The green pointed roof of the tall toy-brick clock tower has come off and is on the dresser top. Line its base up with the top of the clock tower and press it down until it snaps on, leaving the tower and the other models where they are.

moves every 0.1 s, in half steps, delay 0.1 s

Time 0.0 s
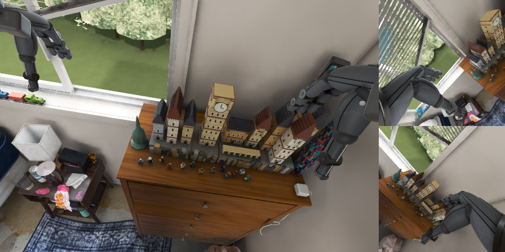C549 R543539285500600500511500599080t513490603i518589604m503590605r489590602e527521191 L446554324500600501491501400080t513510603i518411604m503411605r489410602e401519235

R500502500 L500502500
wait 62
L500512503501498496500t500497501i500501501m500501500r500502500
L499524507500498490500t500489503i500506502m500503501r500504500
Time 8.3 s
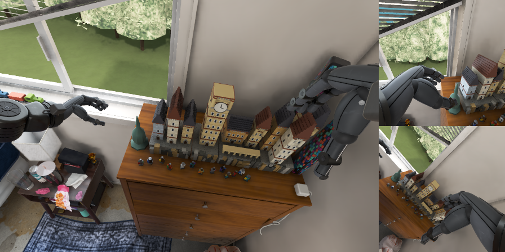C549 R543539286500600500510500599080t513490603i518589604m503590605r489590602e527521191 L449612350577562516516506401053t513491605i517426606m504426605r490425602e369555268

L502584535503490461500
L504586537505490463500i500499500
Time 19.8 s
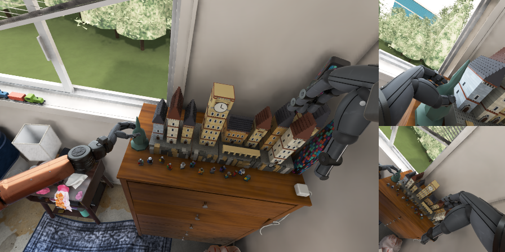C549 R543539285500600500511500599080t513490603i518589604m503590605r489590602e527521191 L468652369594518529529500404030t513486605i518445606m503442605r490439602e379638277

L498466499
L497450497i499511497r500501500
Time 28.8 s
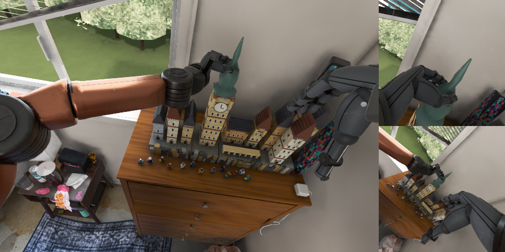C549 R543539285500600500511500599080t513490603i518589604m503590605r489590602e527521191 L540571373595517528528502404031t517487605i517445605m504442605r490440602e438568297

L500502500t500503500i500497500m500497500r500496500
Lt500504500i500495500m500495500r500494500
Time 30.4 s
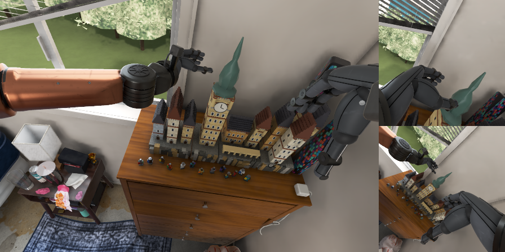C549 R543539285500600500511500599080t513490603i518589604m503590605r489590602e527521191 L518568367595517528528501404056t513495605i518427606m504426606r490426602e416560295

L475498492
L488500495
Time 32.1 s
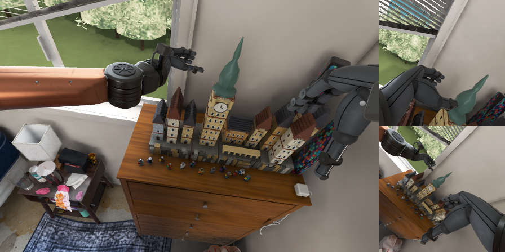C549 R543539285500600500511500599080t513490603i518589604m503590605r489590602e527521191 L513568366594518528528502404056t513495605i518427606m504426606r490426602e409559293

hold
hold
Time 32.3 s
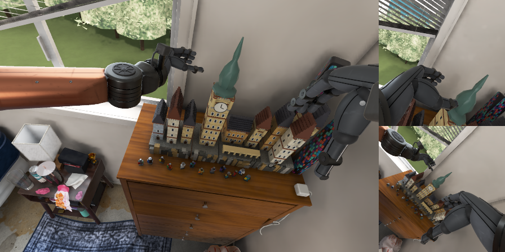C549 R543539285500600500511500599080t513490603i518589604m503590605r489590602e527521191 L513568366594518528528502404056t513495605i518427606m504426606r490426602e409559293

hold
hold
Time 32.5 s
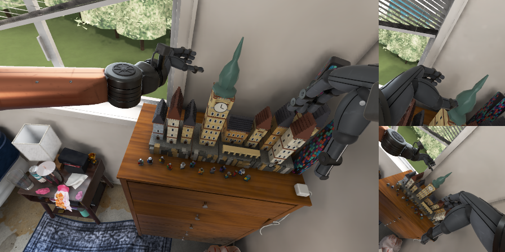C549 R543539285500600500511500599080t513490603i518589604m503590605r489590602e527521191 L513568366594518528528502404056t513495605i518427606m504426606r490426602e409559293

hold
hold
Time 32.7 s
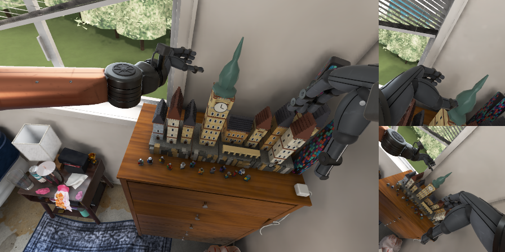C549 R543539285500600500511500599080t513490603i518589604m503590605r489590602e527521191 L513568366594518528528502404056t513495605i518427606m504426606r490426602e409559293

done
